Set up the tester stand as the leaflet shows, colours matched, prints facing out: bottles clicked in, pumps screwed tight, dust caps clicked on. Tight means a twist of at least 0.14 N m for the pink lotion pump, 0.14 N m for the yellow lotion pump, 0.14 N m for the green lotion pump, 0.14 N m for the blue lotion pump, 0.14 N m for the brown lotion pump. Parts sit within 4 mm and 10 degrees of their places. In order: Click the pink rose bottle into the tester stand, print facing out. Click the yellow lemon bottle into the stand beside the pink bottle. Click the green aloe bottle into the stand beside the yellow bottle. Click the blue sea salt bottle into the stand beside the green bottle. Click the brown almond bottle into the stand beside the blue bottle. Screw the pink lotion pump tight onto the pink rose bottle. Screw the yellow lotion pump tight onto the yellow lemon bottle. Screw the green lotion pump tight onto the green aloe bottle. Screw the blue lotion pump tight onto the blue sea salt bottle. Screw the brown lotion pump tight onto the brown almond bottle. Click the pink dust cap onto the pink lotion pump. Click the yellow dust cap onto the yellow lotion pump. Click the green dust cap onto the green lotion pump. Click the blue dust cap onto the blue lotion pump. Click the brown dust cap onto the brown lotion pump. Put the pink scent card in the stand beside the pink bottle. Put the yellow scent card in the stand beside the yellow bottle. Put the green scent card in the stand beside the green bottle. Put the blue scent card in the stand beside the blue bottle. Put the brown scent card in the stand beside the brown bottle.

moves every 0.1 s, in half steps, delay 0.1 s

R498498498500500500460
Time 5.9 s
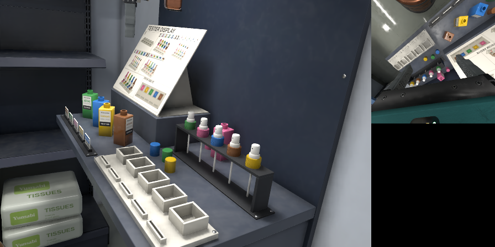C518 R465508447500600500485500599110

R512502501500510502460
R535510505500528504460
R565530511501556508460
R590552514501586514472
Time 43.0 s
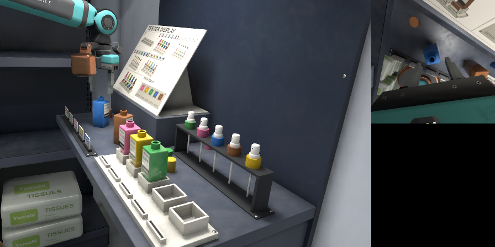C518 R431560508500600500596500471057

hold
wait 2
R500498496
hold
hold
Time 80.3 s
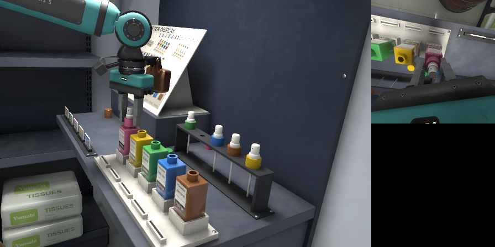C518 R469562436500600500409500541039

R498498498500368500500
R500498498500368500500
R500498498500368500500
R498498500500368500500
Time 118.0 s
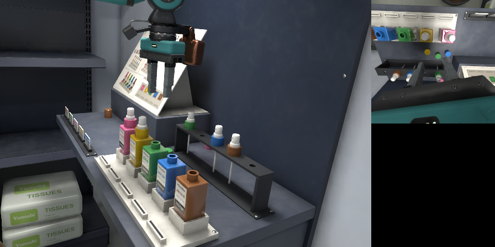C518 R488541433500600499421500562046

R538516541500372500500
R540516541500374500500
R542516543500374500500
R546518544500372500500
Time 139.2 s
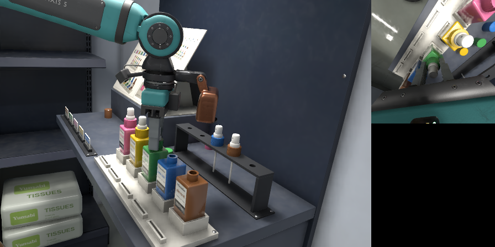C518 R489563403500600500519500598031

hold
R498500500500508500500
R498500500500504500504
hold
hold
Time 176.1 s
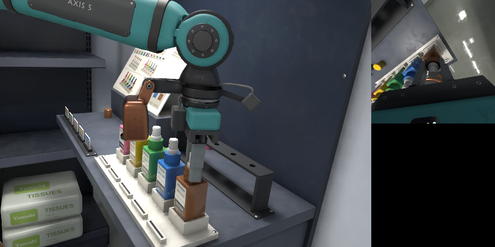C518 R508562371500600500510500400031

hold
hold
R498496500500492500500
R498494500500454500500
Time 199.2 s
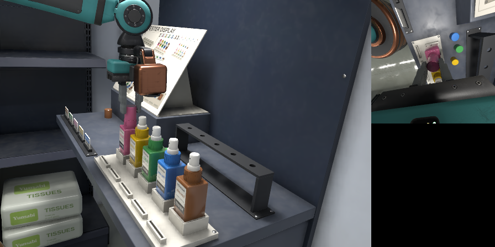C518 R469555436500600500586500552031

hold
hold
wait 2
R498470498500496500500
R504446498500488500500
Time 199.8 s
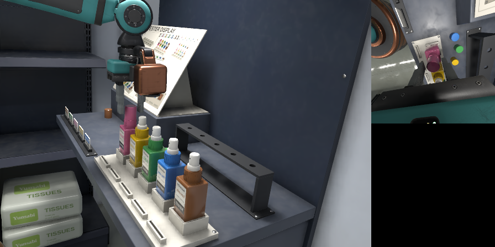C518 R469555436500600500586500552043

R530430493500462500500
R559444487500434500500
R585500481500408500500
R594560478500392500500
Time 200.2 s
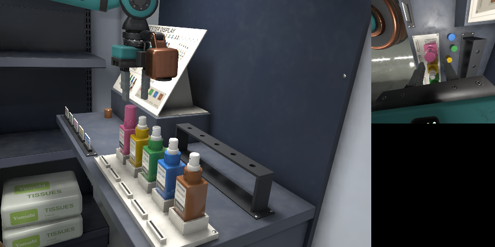C518 R475544435500600500569500573043

R590604478500386500500
R583620481500386500500
R565622484502398498500
R551618488502414498500
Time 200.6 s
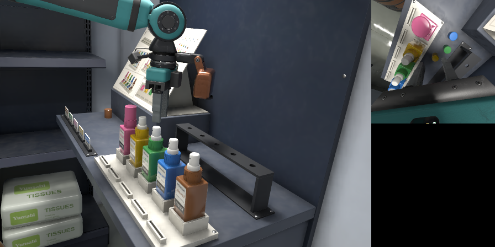C518 R490559431499600500514501599043

R529596491500438498500
R514570497500460500500
R504534500
R500514500
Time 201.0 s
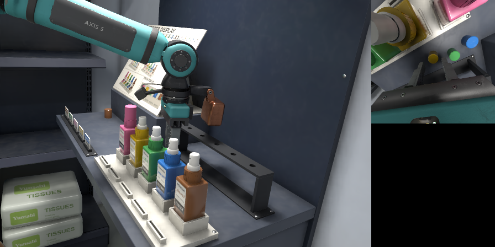C518 R497577430500600500471500596043

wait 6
R498498500
hold
hold
R498514500
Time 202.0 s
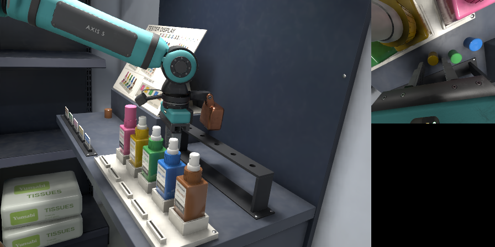C518 R497580430500600500469500595043

R498532500
R498540500
R498536500
R498520500
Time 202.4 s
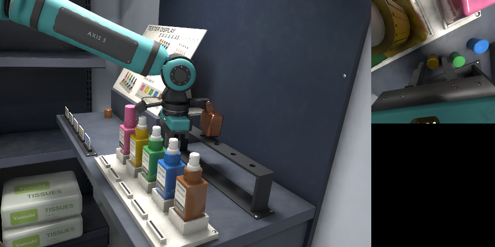C518 R497586430499600500469500595043

hold
hold
hold
hold
R496500498500498502460
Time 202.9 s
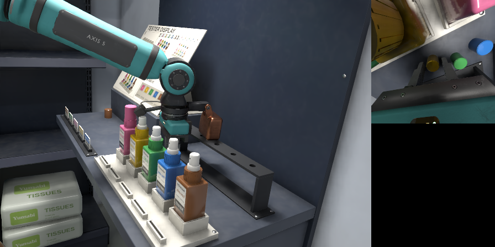C518 R497587430501600500469500595043

R496500498500498502460
R496500500498500502460
hold
hold
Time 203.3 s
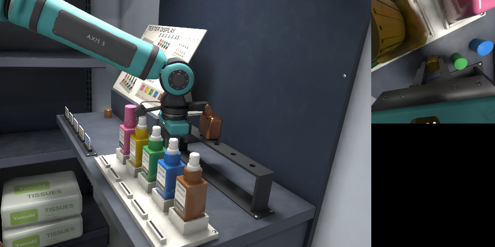C518 R497587430501600500468500595028

hold
R498476498
R496448498
R496406498
R492376497
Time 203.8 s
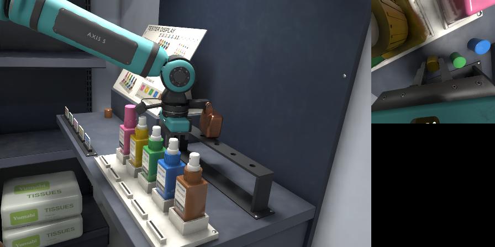C518 R497584430500600500468500595028

R485362493
R477360488
R460366479
R443378471
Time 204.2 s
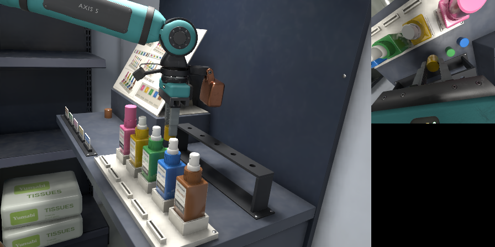C518 R495561429500600500468500595028

R426408460
R420442457
R437486465
R462514479
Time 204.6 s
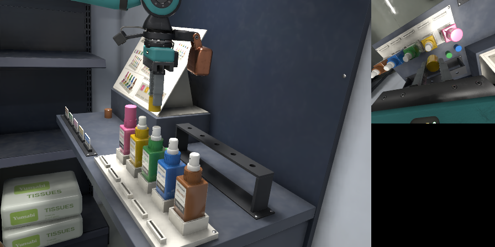C518 R484543422500600500468500595028

R485520491
hold
hold
hold
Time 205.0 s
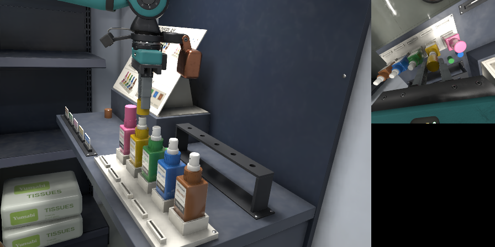C518 R479546420500600500468500595028

R498504500
R498512500
R498520500
R498526500
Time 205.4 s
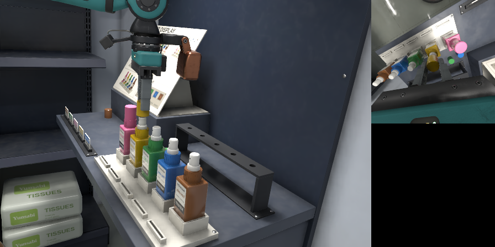C518 R479547420500600500468500595028

R498528500
R498526500
R498522500
R498518500
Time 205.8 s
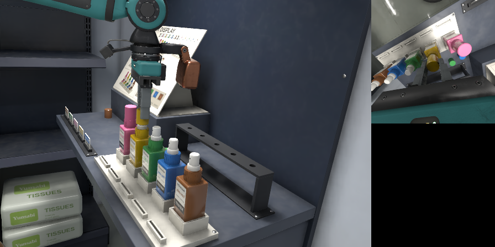C518 R479552420500600500468500595028

R498516500
R498514500
R498512500
hold
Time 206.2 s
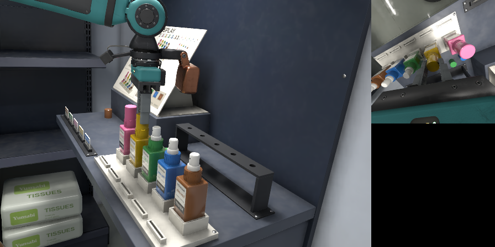C518 R479555420500600500468500595028

R498506500
R498502500
R498502500500500500500
hold
hold
R498498500
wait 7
R498498500500500500515
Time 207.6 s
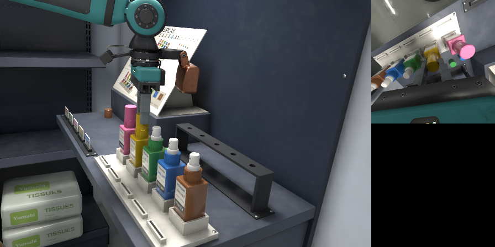C518 R479555420500600500468500595028

hold
hold
hold
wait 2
R498472500
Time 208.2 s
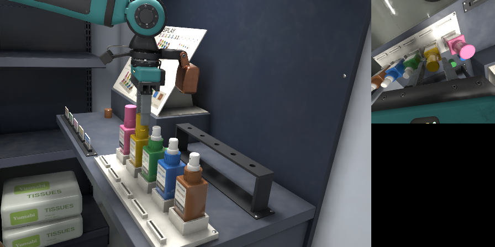C518 R479555420500600500468500595043

R500448504
R512434525
R528448550
R542502569
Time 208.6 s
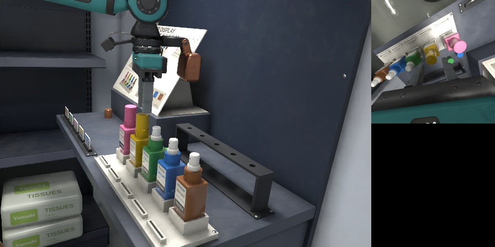C518 R481546424500600500468500595043

R547562576
R545606577500508500500
R540618573500516500500
R533618563500522500500
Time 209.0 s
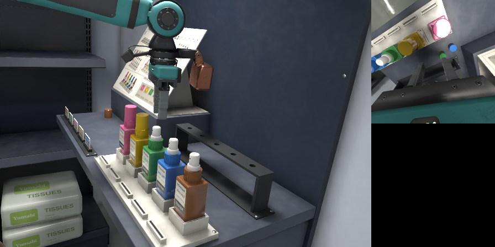C518 R489558435500600500471500596043

R528610552502524500500
R519588535502520500500
R510564519
R502534506500506498500
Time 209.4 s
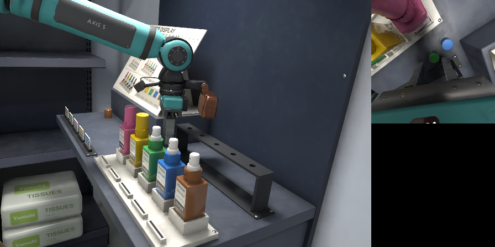C518 R494578444499600500484500599043

hold
R498500500
hold
hold
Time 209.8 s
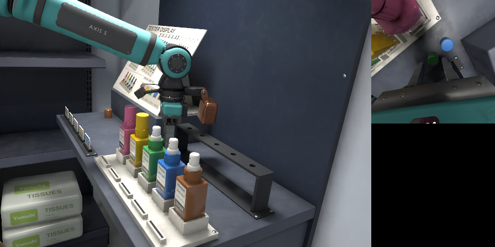C518 R494580445500600500485500599043

R500514498
R500532498
R500540498
R498536500
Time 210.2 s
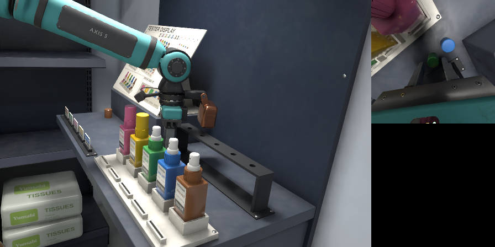C518 R494584445500600500485500599043

R498520500
hold
hold
hold
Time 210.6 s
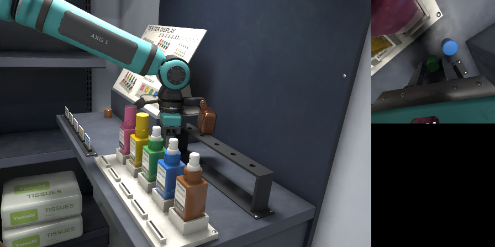C518 R494587445501600500485500599043

R496500498500500502460
R496500498500500502460
R496500498500500502465
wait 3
R498478498
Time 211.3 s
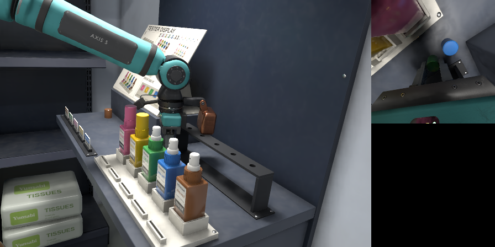C518 R494587445501600500485500599029

R498452496
R497414486
R494388472
R492380451
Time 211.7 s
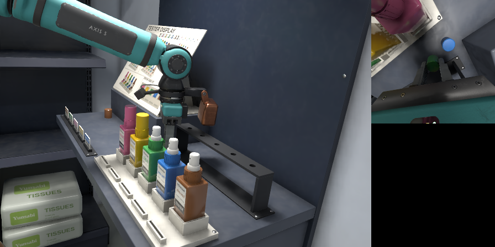C518 R494575443500600500485500599029

R490384431
R489396413
R486406401
R483416393
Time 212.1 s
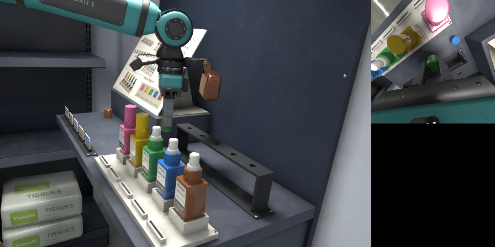C518 R492558431500600500485500599029

R483424389
R485440393
R486458403
R490484429
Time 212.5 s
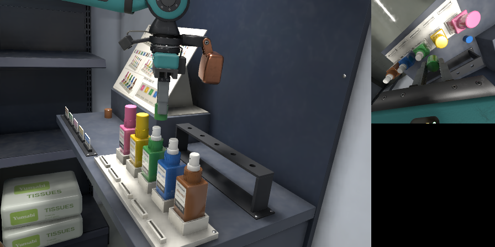C518 R490544409500600501485499599029

R492508455
R496514480
hold
hold
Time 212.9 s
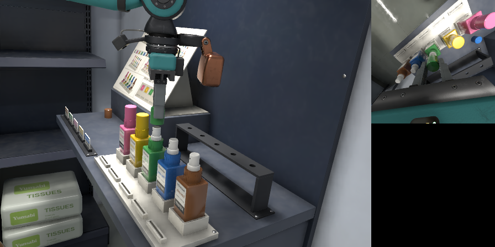C518 R489546403500600500485500599029

hold
R498504500
R498512500
R498520500
R498524502
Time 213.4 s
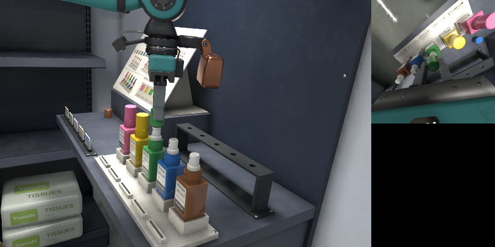C518 R489547403500600500485500599029

R498526502
R498526500
R498522500
R498520500
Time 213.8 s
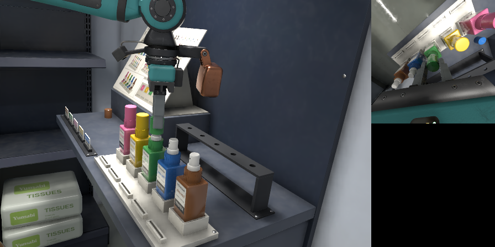C518 R489552404500600500485500599029

R498518500
R496514500
R498510500
R498510500
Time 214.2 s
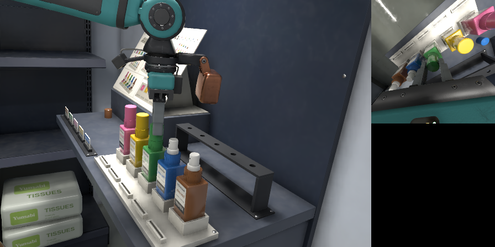C518 R489555403500600500485500599029

R498506500
R498502500
hold
hold
R498498500500500500500
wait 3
R498498500500500500514
hold
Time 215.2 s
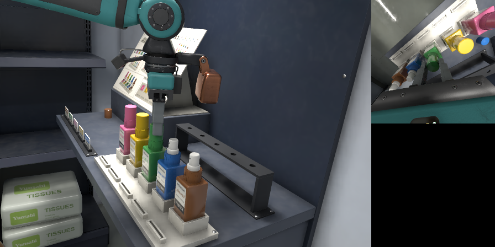C518 R489555403501600500485500599029

hold
hold
R498474500500502500500
R497448506500506500500
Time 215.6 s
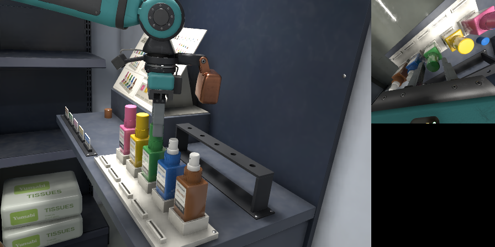C518 R489555403500600500485500599043

R494418525500518500500
R492410551500530500500
R491442585500544500500
R489490611500552500500
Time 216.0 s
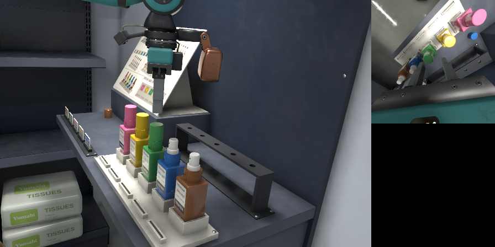C518 R488541409500600500498500600043

R489534625500558502500
R487558626500560500500
R486570622502562500500
R488578617502564500500
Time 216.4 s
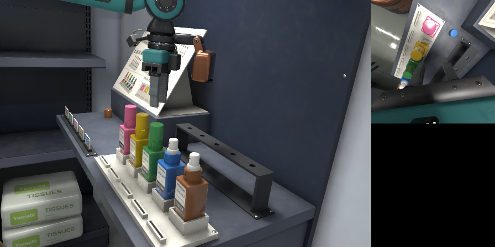C518 R487548431500600499533501594043

R489590605502562500500
R492602591500558500500
R492604567502550500500
R494600545502540500500
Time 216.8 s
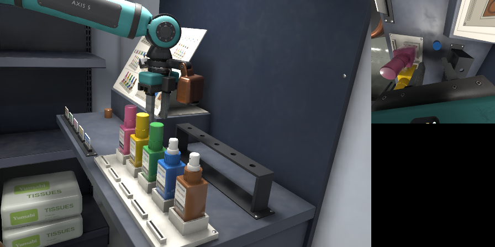C518 R485567450500600499569501573043

R496582524502528500500
R497558510500518500500
R498530504
hold
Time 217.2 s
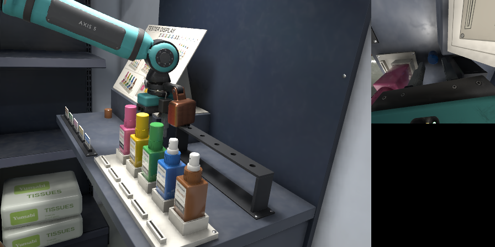C518 R485579454500600500578501563043

hold
hold
R498510498
R498524498
R498530498
